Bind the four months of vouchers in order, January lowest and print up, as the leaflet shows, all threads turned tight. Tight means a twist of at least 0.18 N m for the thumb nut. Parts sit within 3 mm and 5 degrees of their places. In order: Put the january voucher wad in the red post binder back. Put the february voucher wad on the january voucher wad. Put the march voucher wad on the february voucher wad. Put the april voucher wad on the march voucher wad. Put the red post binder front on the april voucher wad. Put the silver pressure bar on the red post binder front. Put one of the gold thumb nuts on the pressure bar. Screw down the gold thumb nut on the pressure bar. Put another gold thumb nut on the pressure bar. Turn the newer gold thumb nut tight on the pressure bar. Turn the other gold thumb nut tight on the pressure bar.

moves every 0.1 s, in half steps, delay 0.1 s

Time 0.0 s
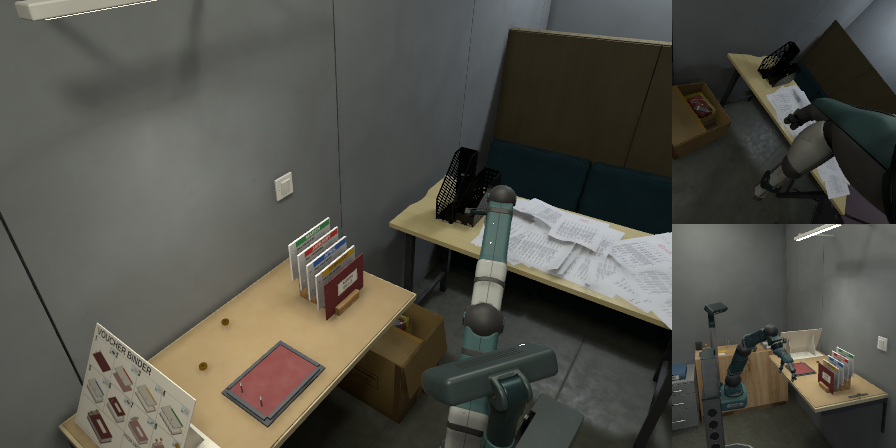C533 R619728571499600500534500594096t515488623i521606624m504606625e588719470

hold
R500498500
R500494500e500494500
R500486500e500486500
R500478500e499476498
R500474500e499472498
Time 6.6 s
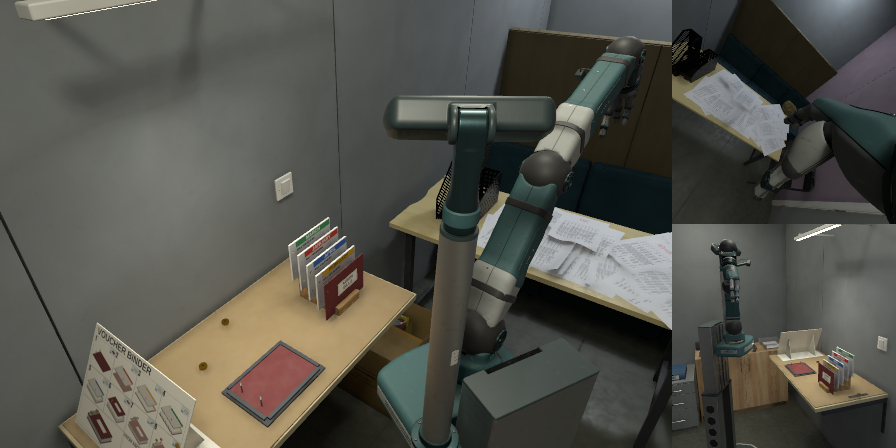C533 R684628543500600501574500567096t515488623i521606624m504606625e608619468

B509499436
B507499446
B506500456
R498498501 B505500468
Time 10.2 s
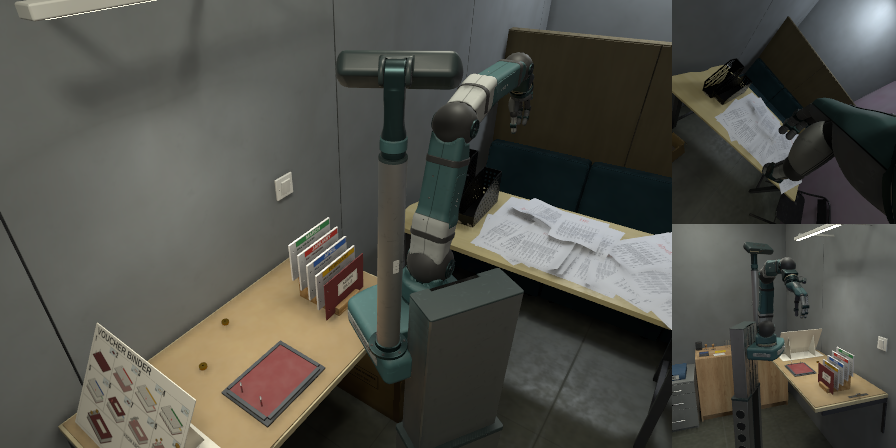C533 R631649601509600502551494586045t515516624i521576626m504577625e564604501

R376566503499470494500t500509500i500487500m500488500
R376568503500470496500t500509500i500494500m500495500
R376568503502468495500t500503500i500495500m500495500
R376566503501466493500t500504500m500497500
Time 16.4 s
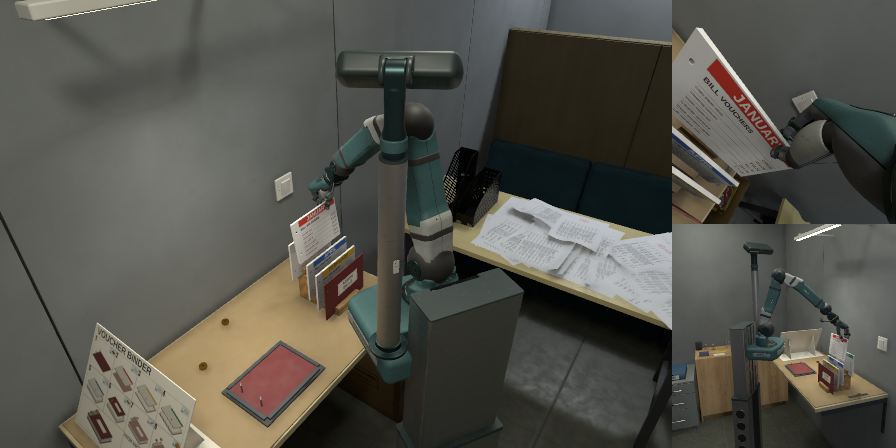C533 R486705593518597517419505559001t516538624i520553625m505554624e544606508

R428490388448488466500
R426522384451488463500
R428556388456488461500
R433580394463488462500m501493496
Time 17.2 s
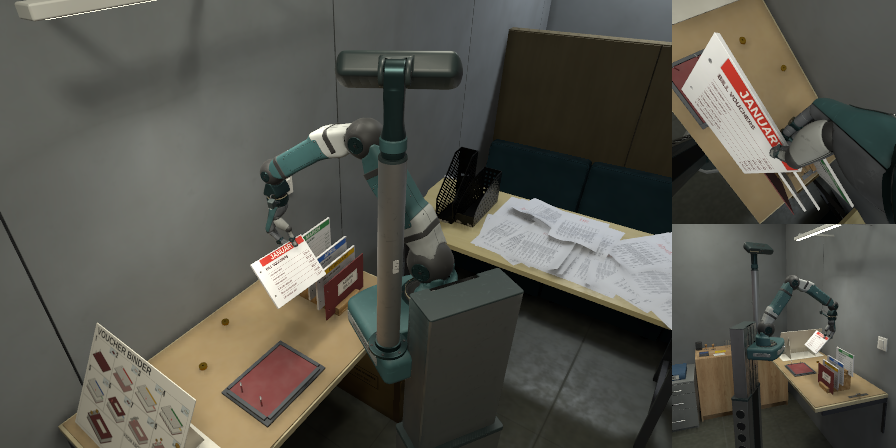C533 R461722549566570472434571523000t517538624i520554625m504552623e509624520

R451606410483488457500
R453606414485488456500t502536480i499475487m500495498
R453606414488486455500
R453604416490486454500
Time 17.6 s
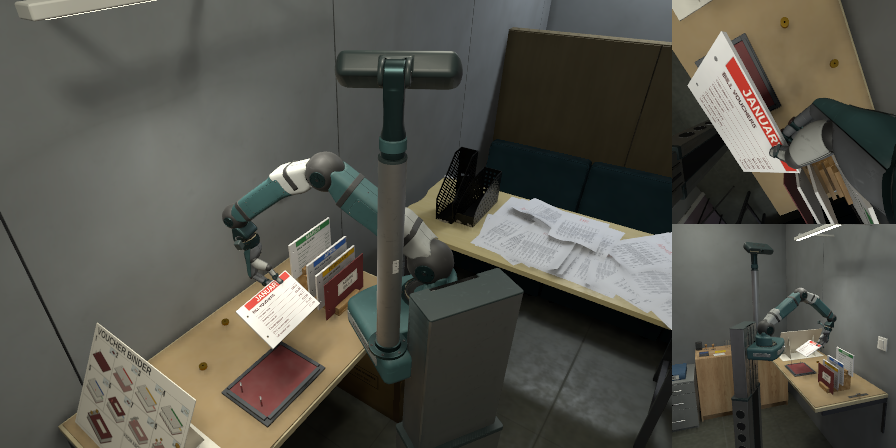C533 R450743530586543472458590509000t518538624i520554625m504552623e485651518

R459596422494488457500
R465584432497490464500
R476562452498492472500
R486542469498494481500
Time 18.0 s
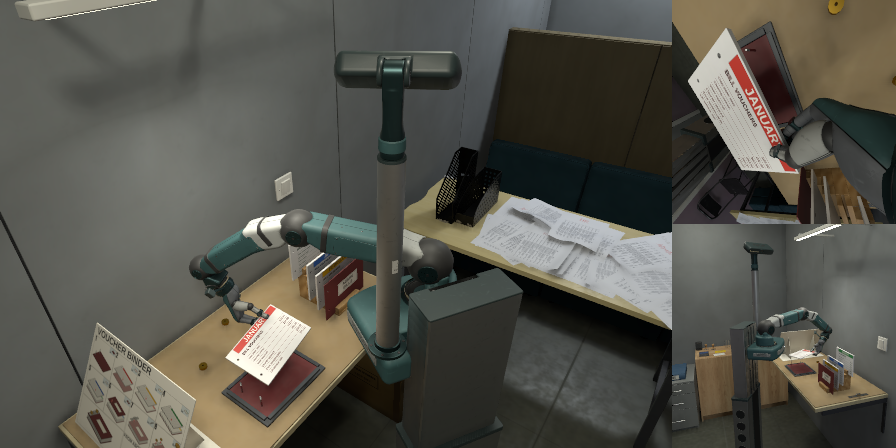C533 R441760513597515479485599502000t518538624i520555625m504552623e473688509

R494522487t500536480i499474486
R500508500498500496500
R502500505
hold
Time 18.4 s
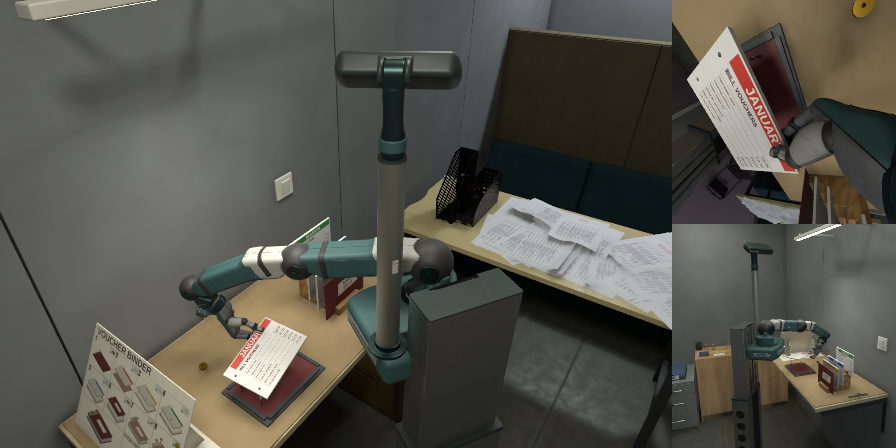C533 R439764510598509481491600502000t517538624i520554625m504552623e474699508

hold
hold
hold
R502500505
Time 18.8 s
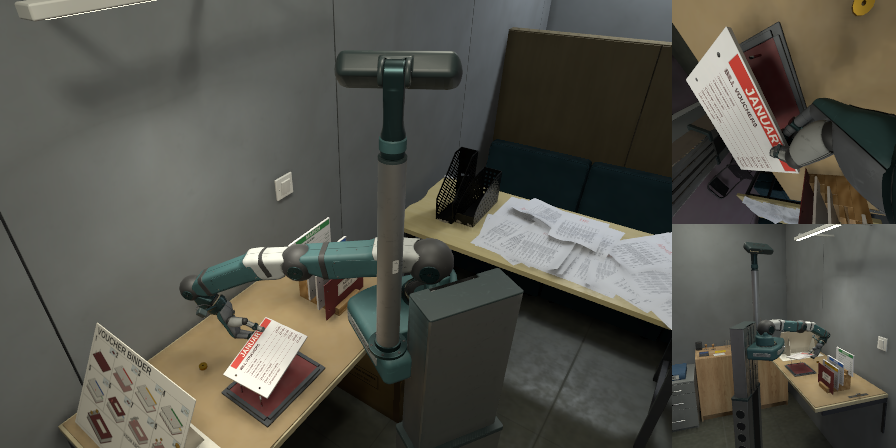C533 R439764511598509481492600502000t517538624i520554625m504552623e474699508

Rt500536480m501496499
hold
R503498501
hold
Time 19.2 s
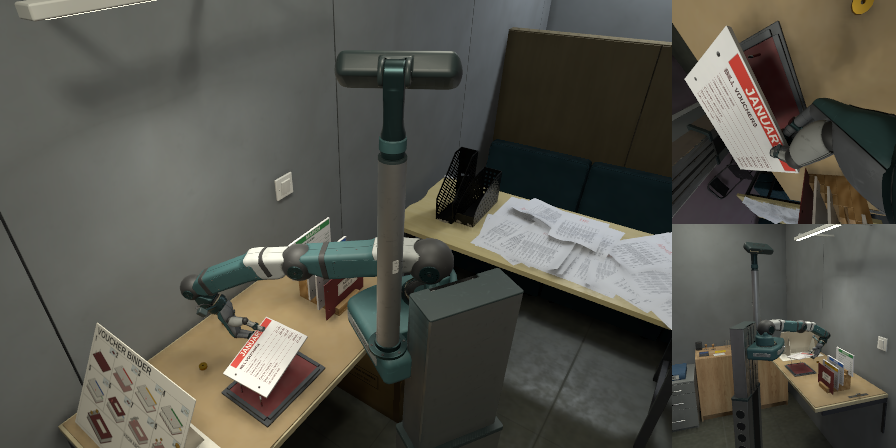C533 R439764511598509481491600502000t517538624i520555625m505553624e474699508

R505504502501502497500
R510514502505506496500
R512524503506510495500t499536480
R511528504507510497500
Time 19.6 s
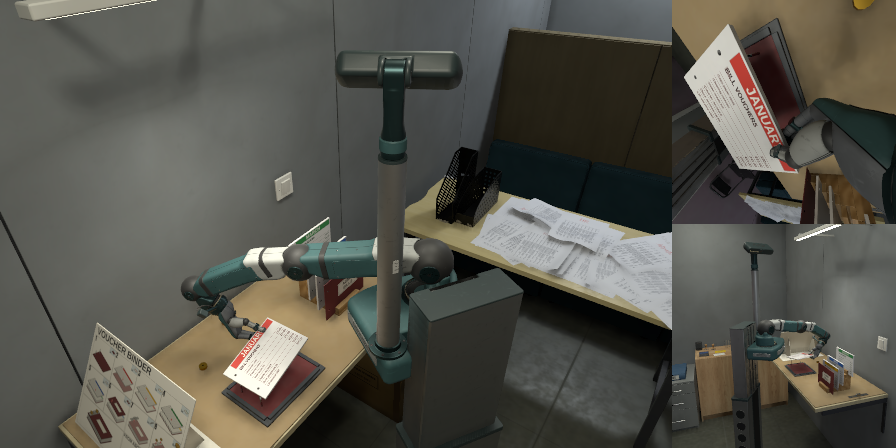C533 R441766511597507478494600504000t517538624i520555625m505553624e474700508

R511524504505508496500
R511516504505508496500
R510516507503506497500
R508518507
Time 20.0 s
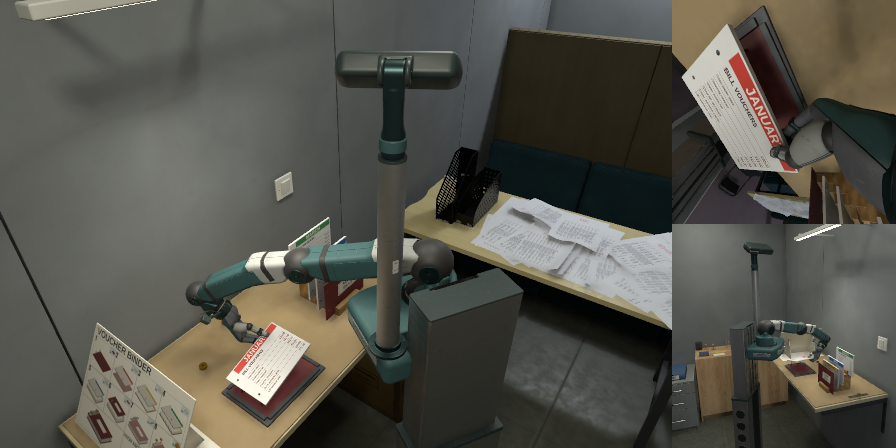C533 R443771511596505473497599510000t517538624i520555625m505553624e475703509

R508520507499502503500
R509520505
R507520506498500505500
R500520504
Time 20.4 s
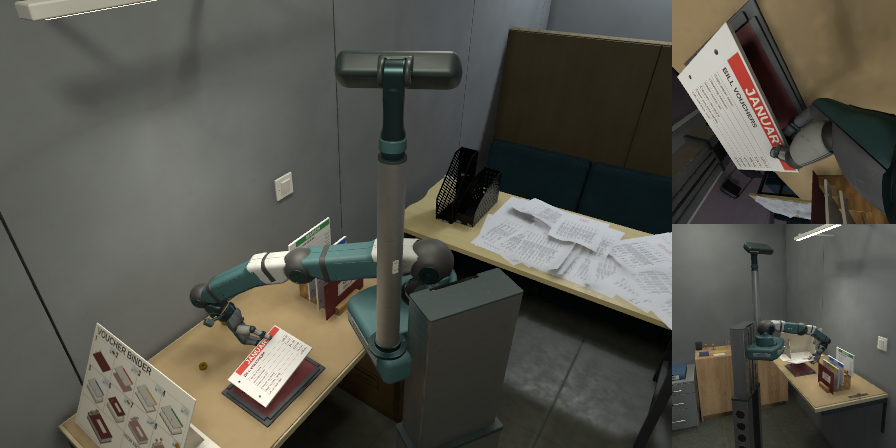C533 R444775512596506472496599510000t516538624i520554625m505553625e475703510

R495514504
R493508503499500503500t499536480i498474486m500494497
R495502504
R502500504500502500500
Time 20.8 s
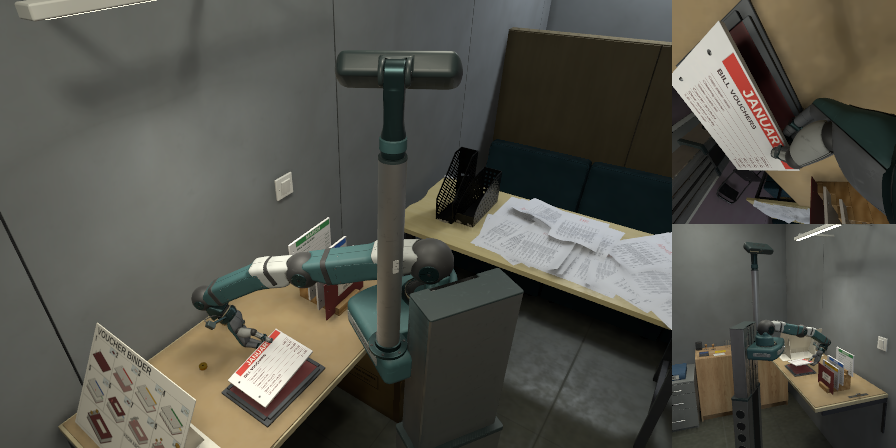C533 R443778513596509472494599509001t515539624i521554625m504554625e476708510

R506500504i497475487
R509500500
R508498499
R503498497
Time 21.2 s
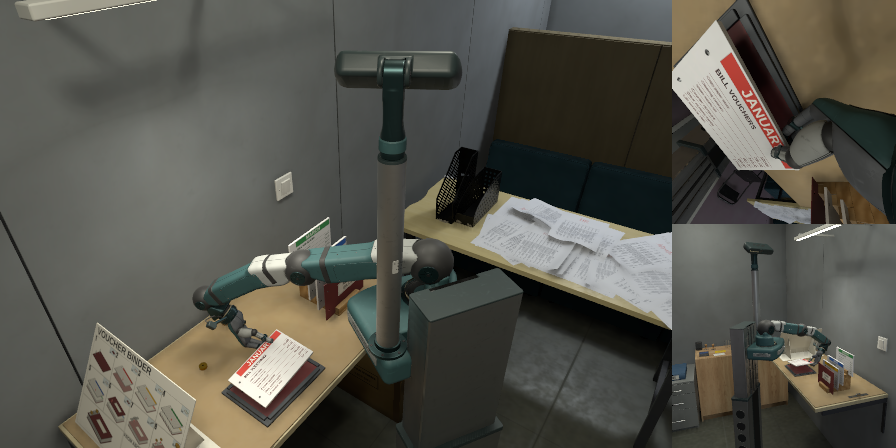C533 R445778512595508471494599510001t515539624i522554625m504554625e475703510

R497498499500500500500
R496500502
R500500504500502500500
R507500506502504499500
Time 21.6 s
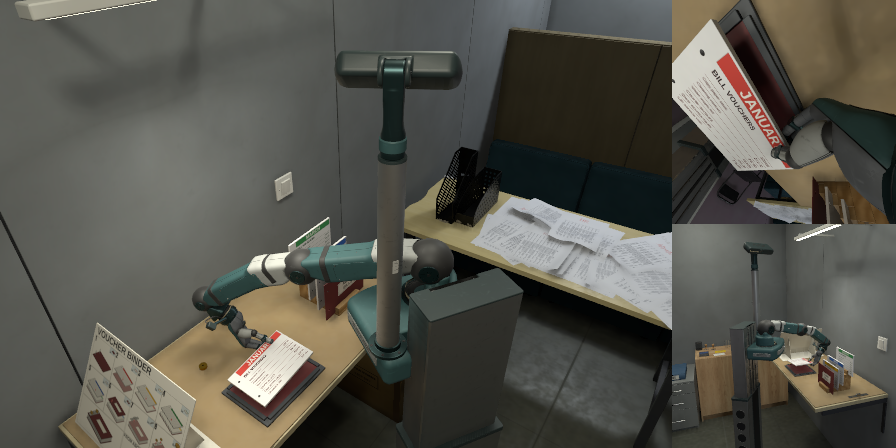C533 R444778512595509472494599511001t515539624i522554625m504554625e475705510

R511498504504506498500
R510498502504506498500
R505498502504504500500
R499500503504504500500
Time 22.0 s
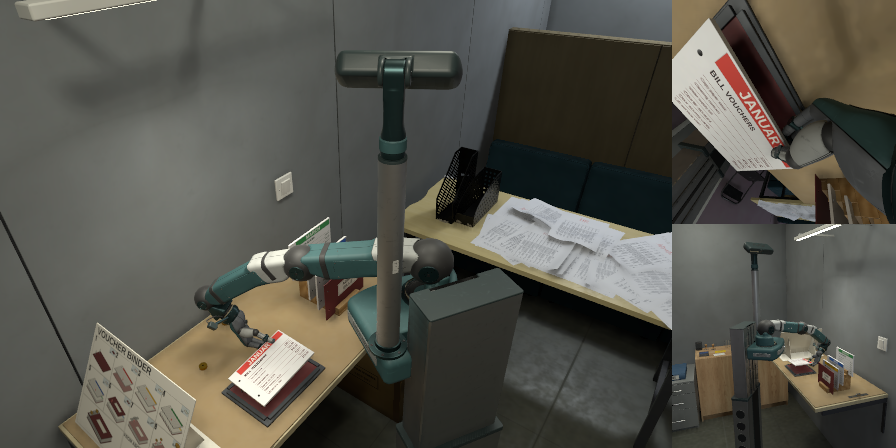C533 R446778512594508468496599514001t515539624i522554625m504555625e474700511

R497498503502504499500
hold
hold
hold
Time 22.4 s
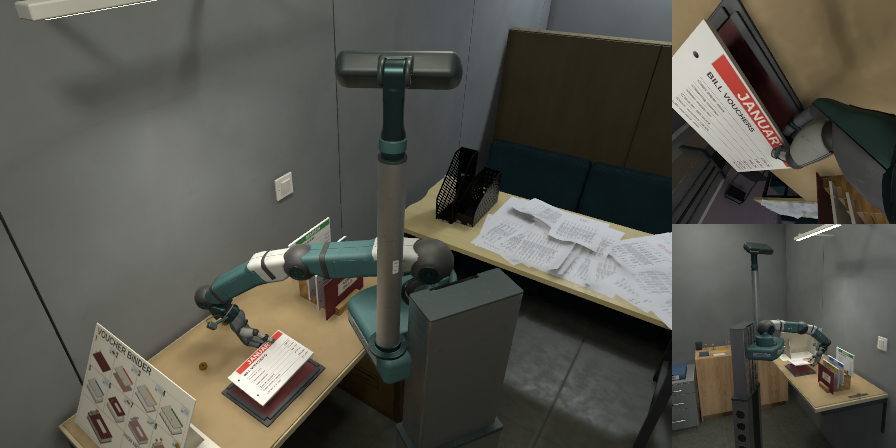C533 R445778512594509467496599516001t515539624i522554625m504555625e475701511

R498496501496496502500t501535480i497476487m500492496
R496492500492492501500
R496490500490490502500
R496492502490490502500
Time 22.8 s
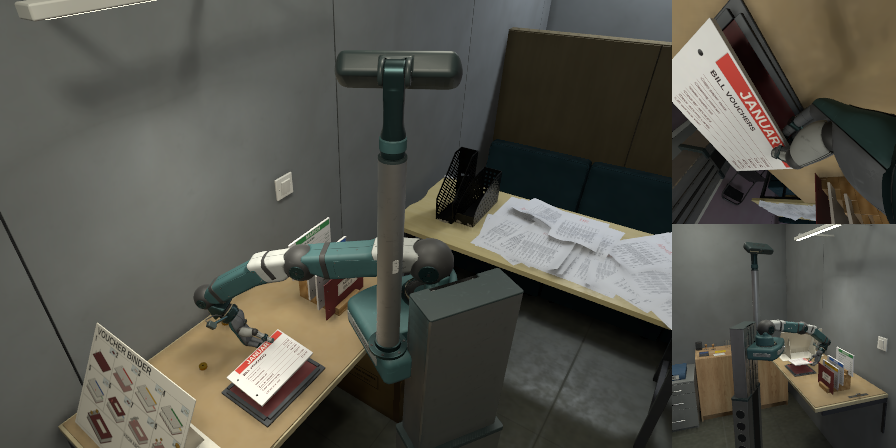C533 R444777512595509470495599512001t515539624i521554625m504555625e475702510

R497496503490492502500
R498504505492494501500
R500512504495496504500
R502514504498500505500
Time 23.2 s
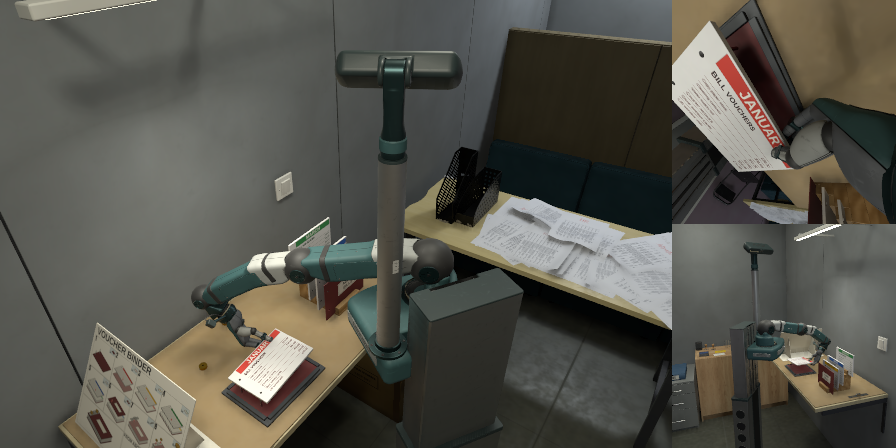C533 R443777513596509475492599507001t515539623i521554625m504554625e475705510

R500508504
R498502505501502502500
R501500506
R507500506500502500500
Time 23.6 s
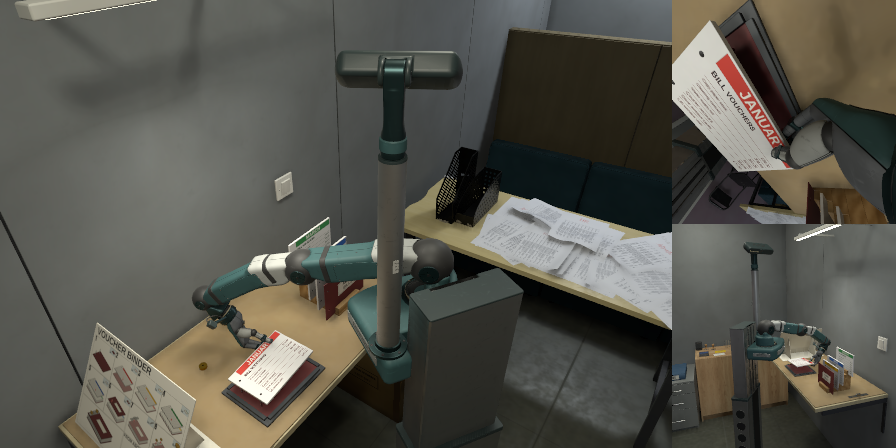C533 R443779513596512474490599507001t515539623i521554625m504554625e475704510

R512500501
R512498497500502500500
R506498495500500500500
R498498496500500500500
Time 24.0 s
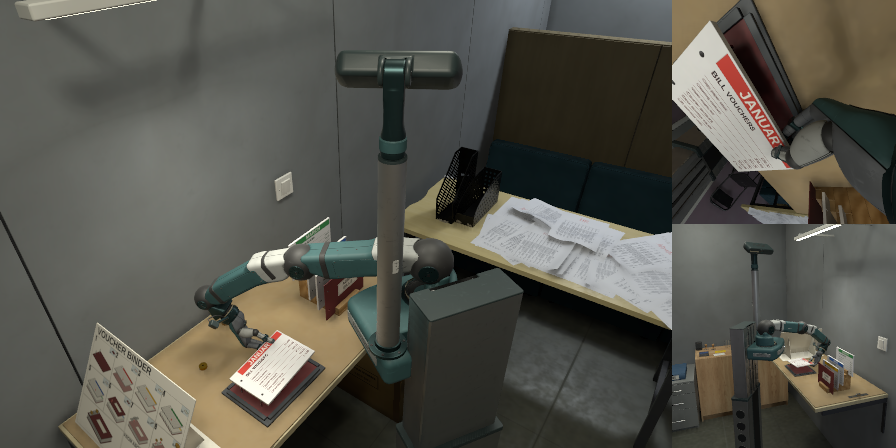C533 R445779513596511473490599508001t515539623i521554625m504554625e474700510

R496498500
R498498505500502500500
R503498507502504499500
R507500506502506499500
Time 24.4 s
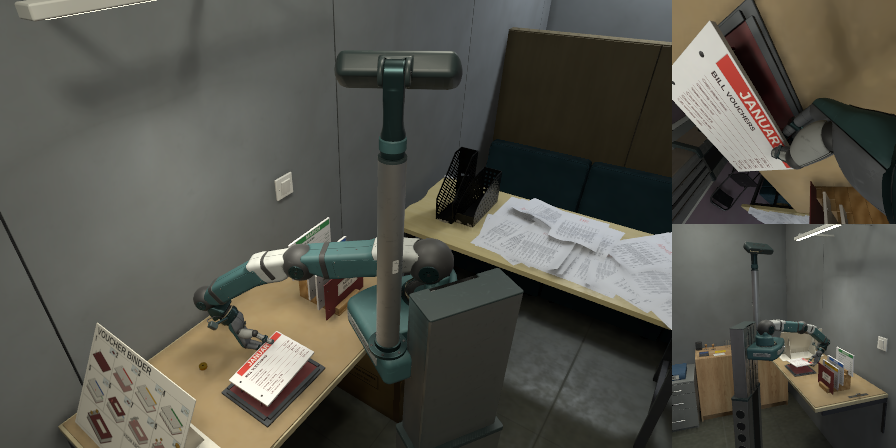C533 R444779512596512473490599509001t515539623i521554625m504554625e474700510

R504500505504506498500
R501500502504506500500
R501498502504506500500
R504498500
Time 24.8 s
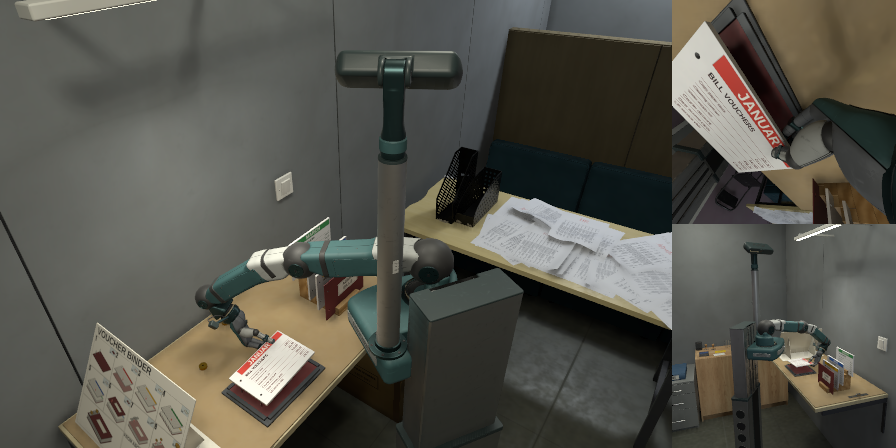C533 R445779513594512470491599513001t514539623i521554625m504555625e474698511

R504500500502502499500
hold
R501498502
hold
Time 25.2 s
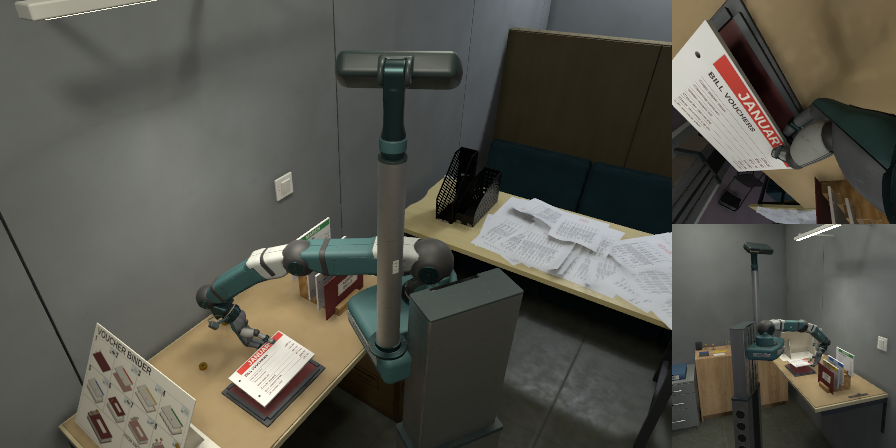C533 R445779512594512468492599515001t514539623i521554625m504555625e474698511

hold
hold
R500504504500502500500
R497508503
R499508503499502498500
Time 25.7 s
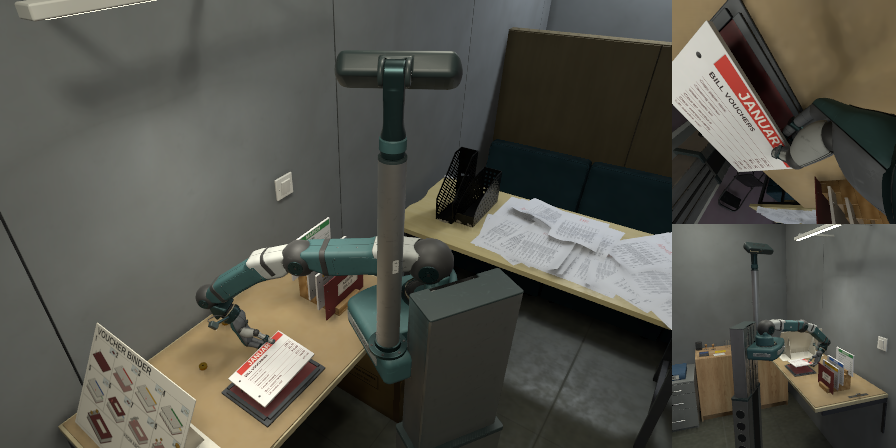C533 R445780513594512468492599515001t514539623i521554625m504555625e474699511

R503506501501502497500
R503504503
R503504503500502500500
R502504504
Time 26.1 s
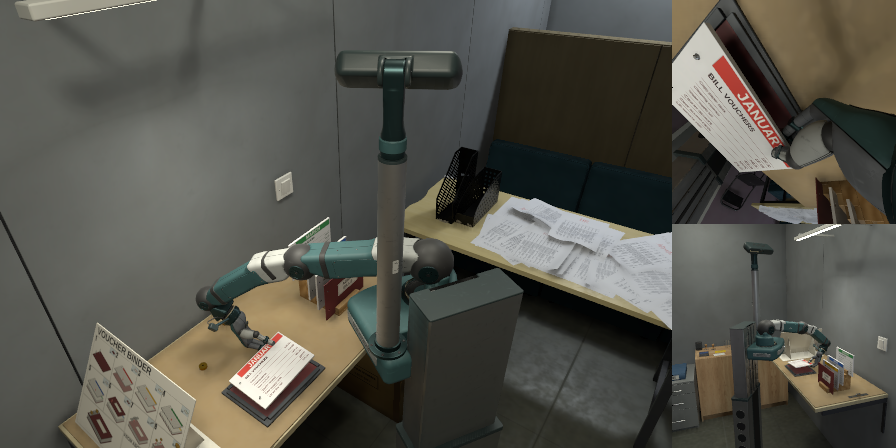C533 R445781513594512467493599516001t514539623i521554625m504555625e475701511

R499502503
hold
R503500501
hold
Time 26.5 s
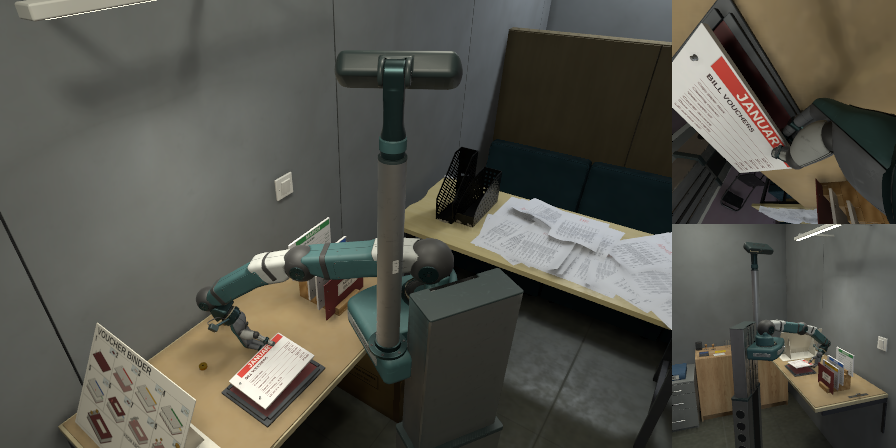C533 R445782513594512467493598516001t514539623i521554625m504555625e475702511

hold
hold
R507498510500502500500t501529485i498479489m501494497
R515498515500504500500t499522490i499484493m501497499
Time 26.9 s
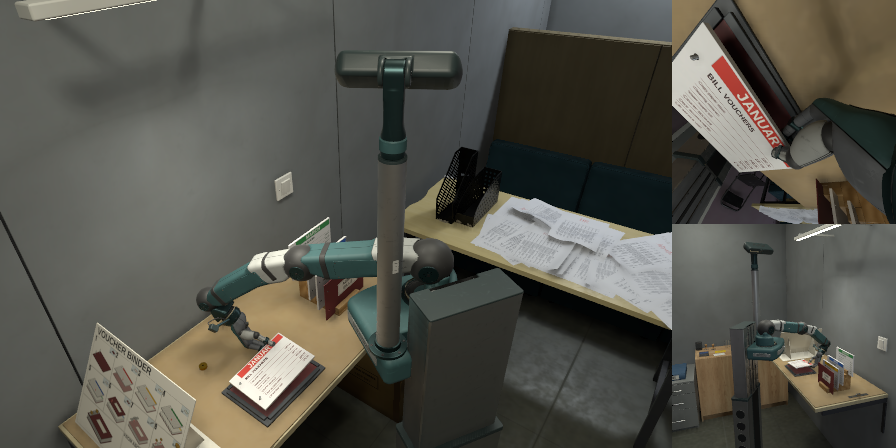C533 R445782513594512467493598516001t514539623i521554625m504555625e475701511

R520498520498506501500t498515494i499489495m500499500
R521500521498506501500t497510496i498493497m500500501
R522500519498506501500t498507498i498496499m500499500
R521500517501506502500t500506498i499498499
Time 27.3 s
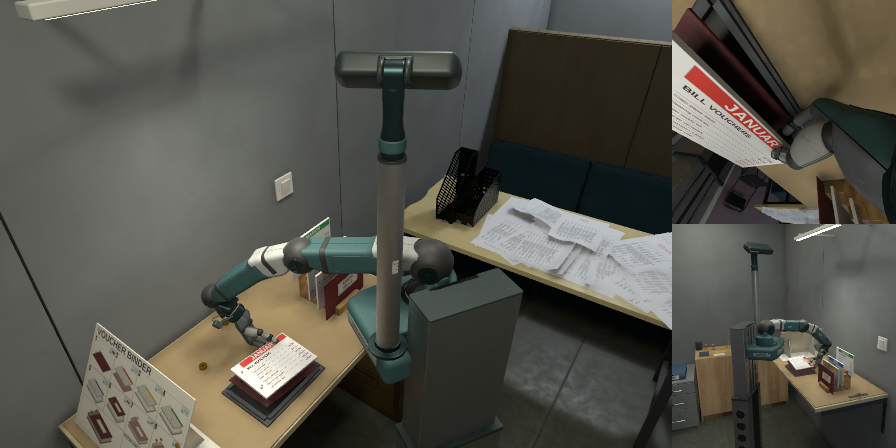C533 R448782516592512464493598516003t513537624i521552624m504558627e475695514

R520500515502506510500t501503499i501500500m500498499
R520500515505504520500t502500500i501501500m500500499
R518498512507504525500t501497500i501501499m500504500
R517500510508504527500t500495500i500503499m500506500
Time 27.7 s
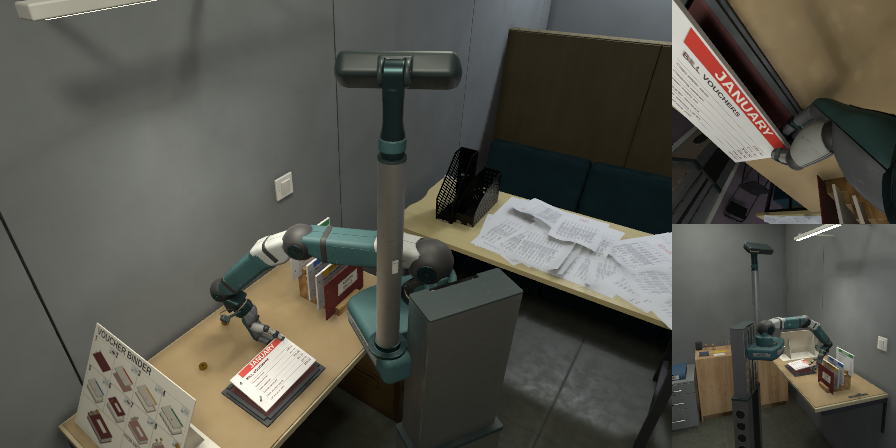C533 R452782519590521461485597519005t514536624i523556626m504558626e476682517

R518504512510504533500t500493500i500507500m500506500
R519506513512504541500t501496500i499508500m500503499
R522506514513504544500i499506500
R524502514514502546500i498503500
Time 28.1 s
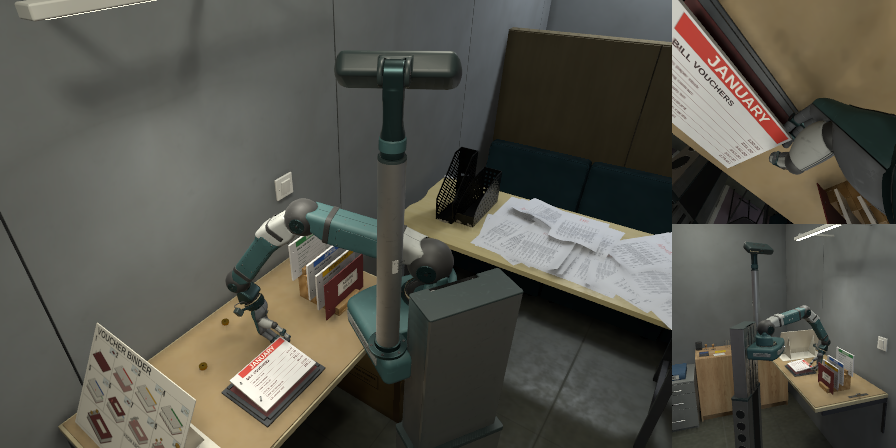C533 R456784521580546461463589528019t514530624i522564625m504564625e480663519

R523496512515496553500t500500501i498501500
R522488510517490558500
R523486507520486559500i499499500
R523488507521484556500i500497500
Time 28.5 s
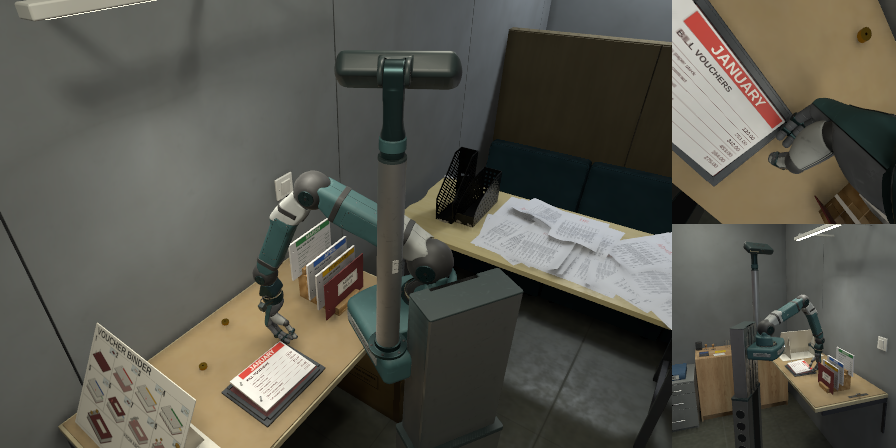C533 R460784524557577471432564535020t515530625i520566625m504564625e489645518

R519490507519488546500i501497500
R511494506515492533500
R506498504507496516500
R503500501502498505500
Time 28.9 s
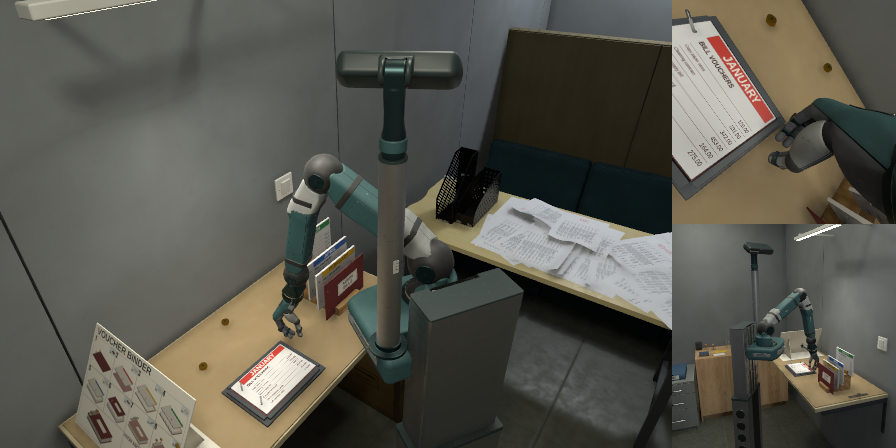C533 R462783526534593486414537535018t515530625i521563625m504564625e493639518

hold
hold
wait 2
R499500498
hold
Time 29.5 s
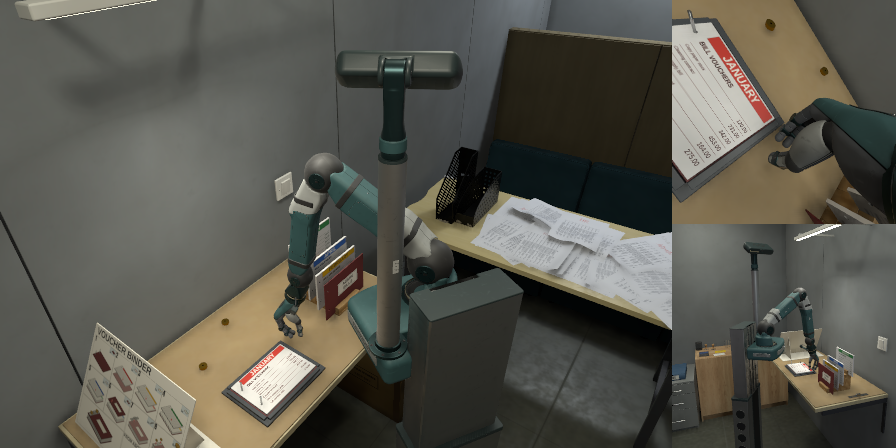C533 R462783526533593487413536535018t515530625i521563625m504564625e493639517

hold
hold
R504474505501500502500
R508446512502502504500
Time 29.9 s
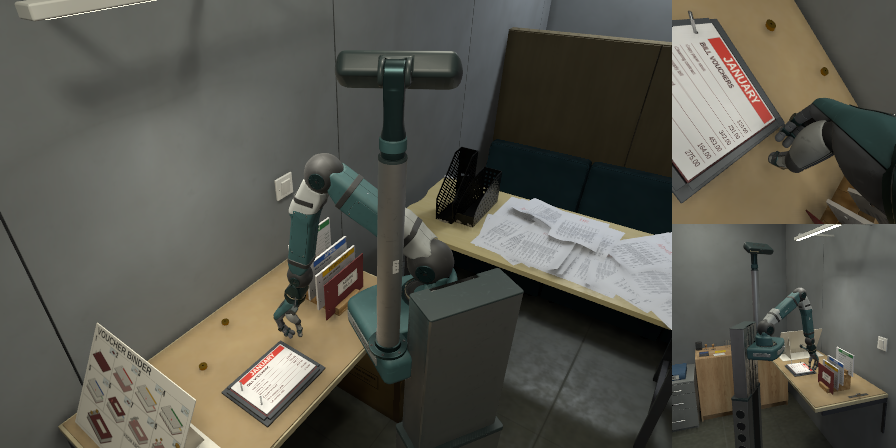C533 R462781526533593487413536535018t515530625i521563625m504564625e494637517

R521420532506504508500
R536408550509504511500
R543400562512506512500
R546396567513508514500
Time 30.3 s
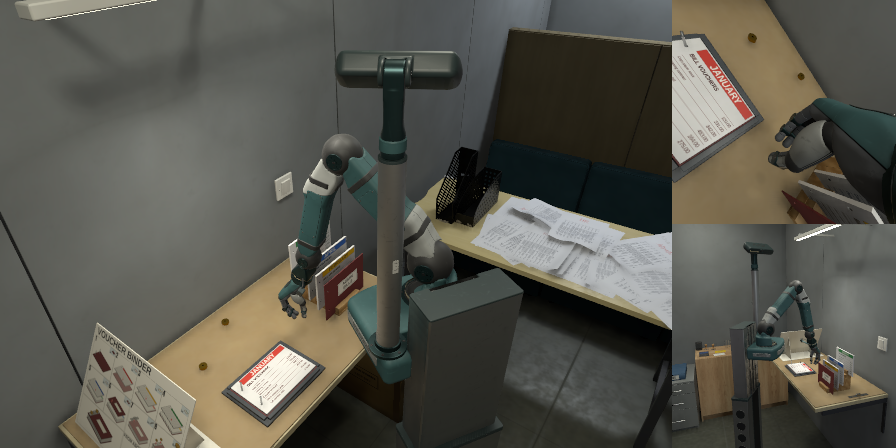C533 R468763535525596492412526540018t515530625i521563625m504564625e510622516

R546394569515508513500
R550394572516508512500
R553404579518508512500
R559416588523510512500
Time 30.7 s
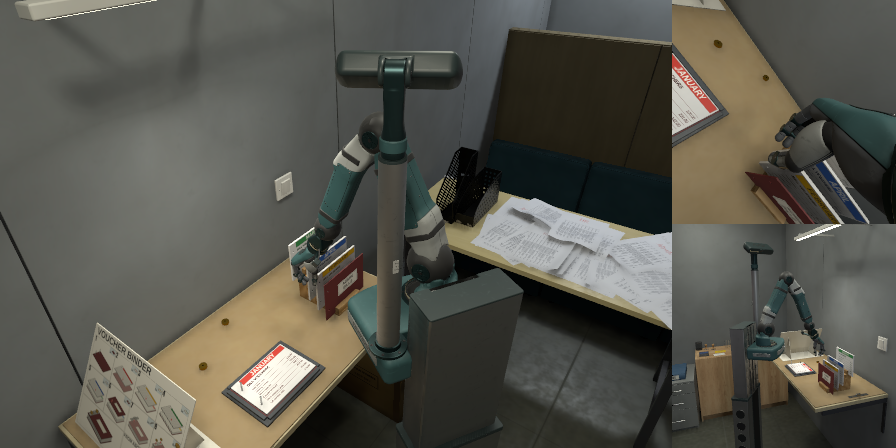C533 R478741549515599502413512548018t515530625i521563625m504564625e532610511

R566444598527512512500
R572476608531514510500
R574512611534514507500
R571538610535512504500
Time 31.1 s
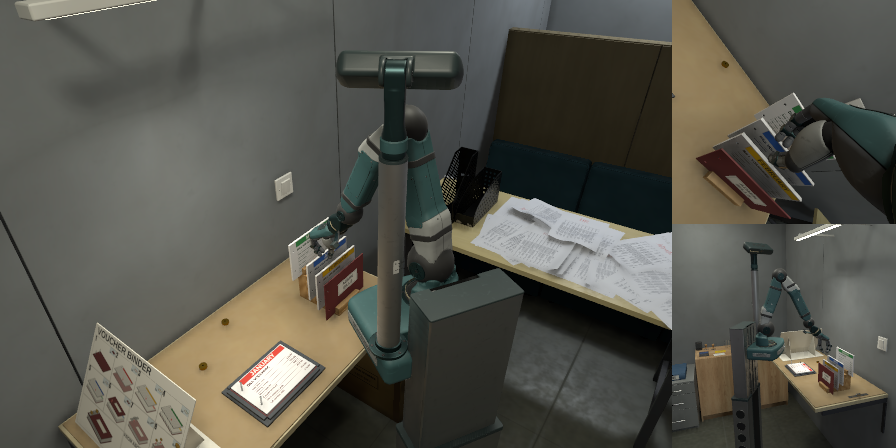C533 R491735570509597522418495556018t515530625i521563625m504564625e540608512

R566548598532512503500
R557546584529510500500
R546536563522508499500
R532524543515506500500
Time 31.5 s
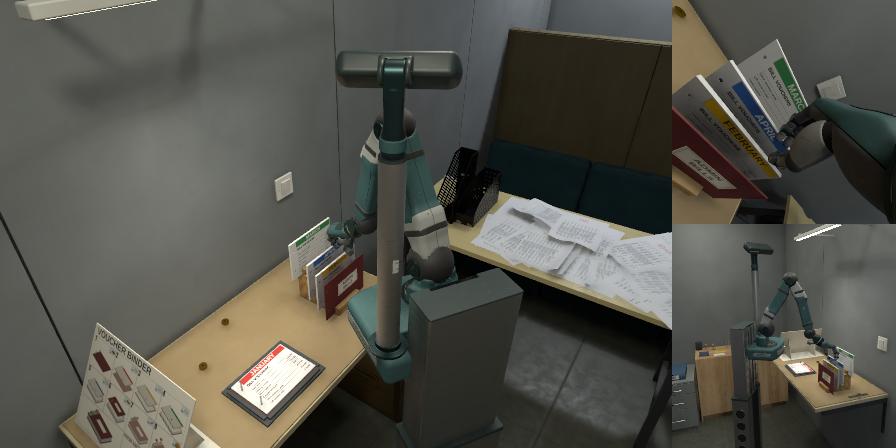C533 R502743587510592539422483560018t515530625i521563625m504564625e536615528

R517514523
R507506510
R503502503502500499500
R503500501
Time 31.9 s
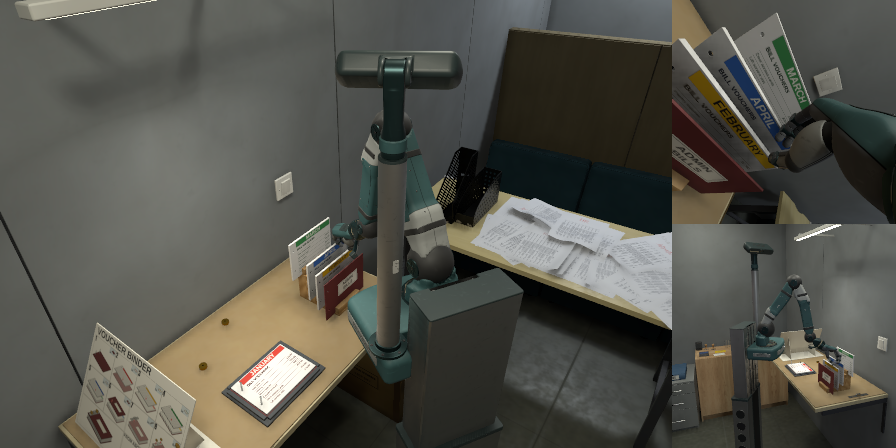C533 R504745590511590542423481560018t515530625i521563625m504564625e535617532

hold
R500502500503500501500
R502512499510500507500
R503524497516502511500
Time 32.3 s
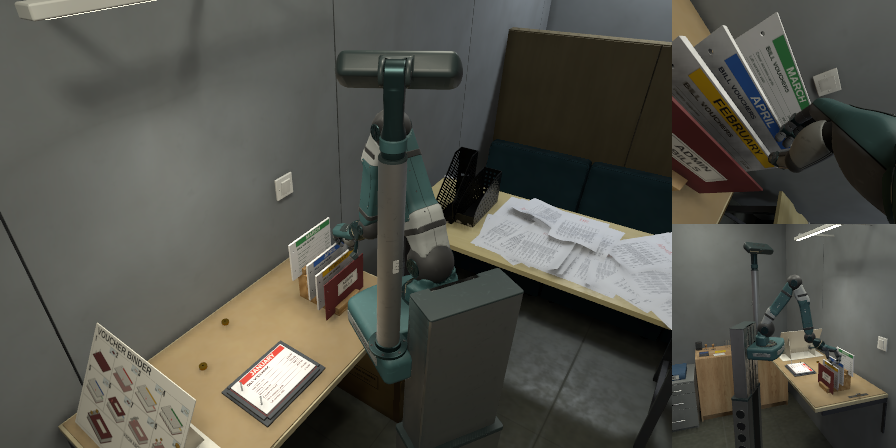C533 R505746590509589545423478560018t515530625i521563625m504564625e534618534

R504532498516502511500
R504536498513502510500
R504534498509500505500
R501530497
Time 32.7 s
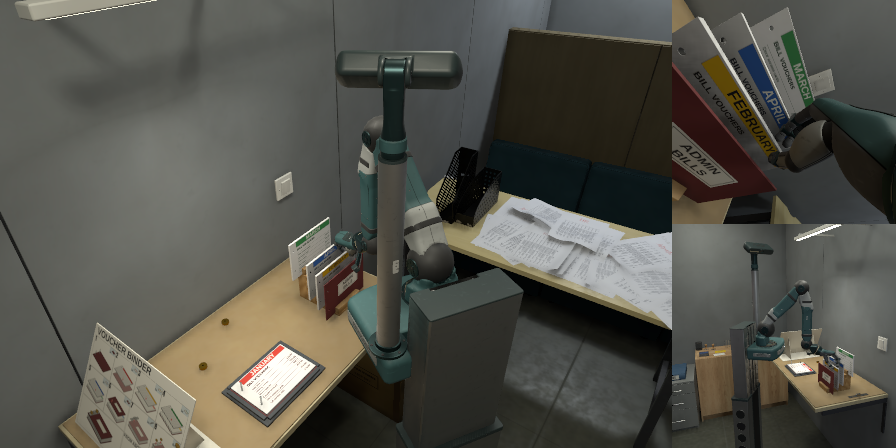C533 R505752590505585553425468558018t515530625i521563625m504564625e529627544

R500518500
hold
hold
Rt500506499i500496500m500496500
hold
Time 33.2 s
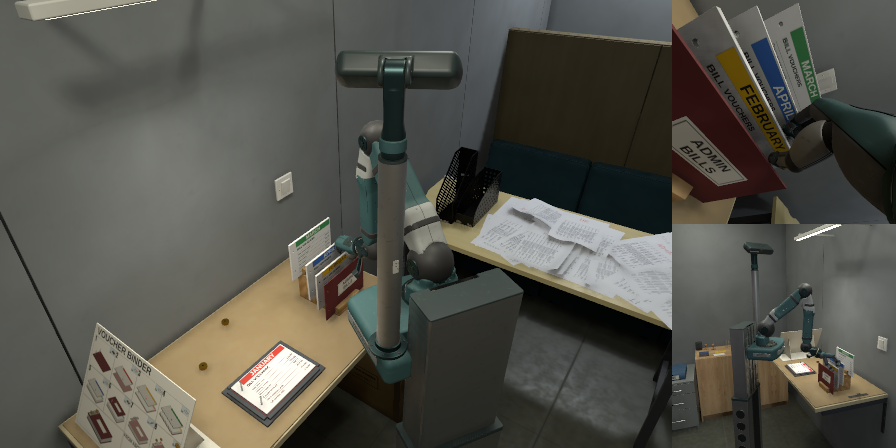C533 R505755590505584553425467558018t515531625i521563625m504564625e528630546

Rt500505500i500496500m500495500
Rt500503500i500495500m500495500
Rt500503500m500495500
Rt500499500i500495500m500501500
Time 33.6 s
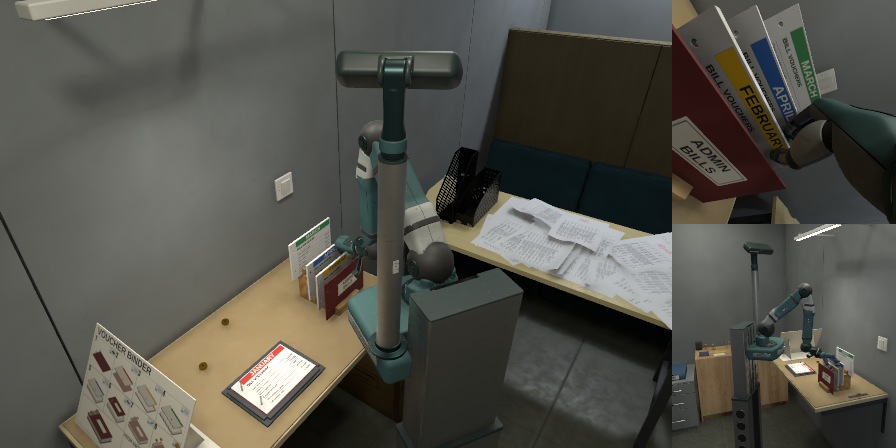C533 R505755590505584553425467558007t515536624i521557625m504558626e528630546

Ri500495500m500501500
hold
Rt502516495i499492496m500494498
Rt504530487i498484491m501489495
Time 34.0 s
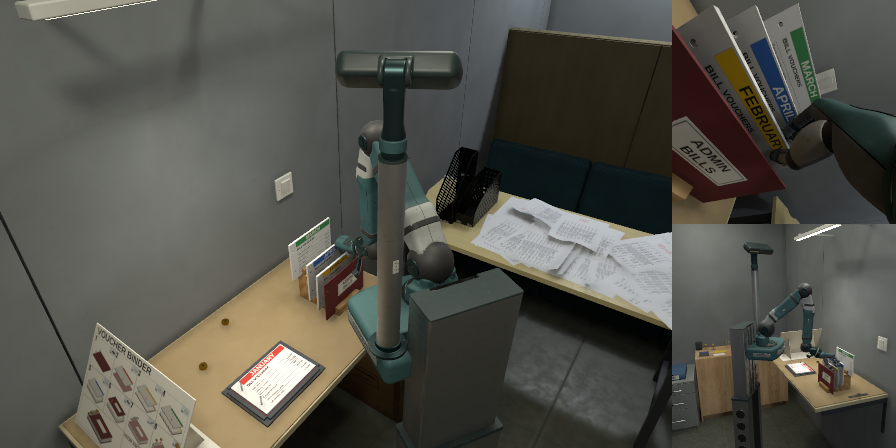C533 R505755590505584553425468558006t515535624i521554626m504559626e528630546

Rt506539479i498477487m501486493
R500500500t506536480i500476487
Rt507535481
hold
